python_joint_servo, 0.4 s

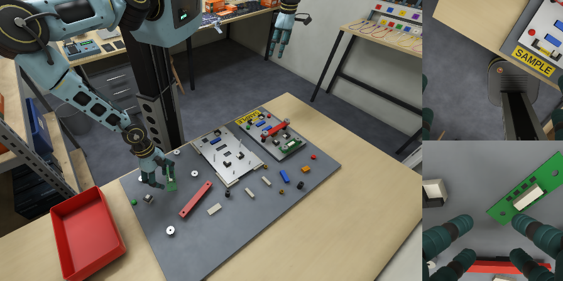R joints 46 105 -110 121 31 -22 -28, 229 -455 80, 26 -3 -96, 12 99 1, 33, tips 19 -25 131, 19 25 131, -19 24 131, -19 -24 131. L joints 96 52 -97 113 -87 87 -29, 435 182 315, 0 0 -100, 0 -100 0, 112, tips 19 66 131, 19 -66 131, -19 -66 131, -19 66 131. Torso joints 866. Base. Camera 550 -733 716, -29 60 -75, 91 42 -1
right.servo_j([0.805, 1.832, -1.922, 2.107, 0.539, -0.384, -0.485])
right.gripper.move(0.033)
right.move_thumb(0.019, -0.025, 0.131)
right.move_index(0.019, 0.025, 0.131)
right.move_middle(-0.019, 0.024, 0.131)
right.move_ring(-0.019, -0.024, 0.131)
left.servo_j([1.676, 0.904, -1.686, 1.968, -1.522, 1.516, -0.511])
left.gripper.move(0.112)
left.move_thumb(0.019, 0.066, 0.131)
left.move_index(0.019, -0.066, 0.131)
left.move_middle(-0.019, -0.066, 0.131)
left.move_ring(-0.019, 0.066, 0.131)
torso.move(0.866)
base.move(0.000, 0.000, 0.000)

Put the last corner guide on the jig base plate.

right.servo_j([0.546, 1.833, -1.756, 1.890, 0.856, -0.117, -0.867])
right.move_ring(-0.019, -0.023, 0.131)
left.servo_j([1.679, 0.904, -1.685, 1.969, -1.520, 1.518, -0.511])
torso.move(0.865)
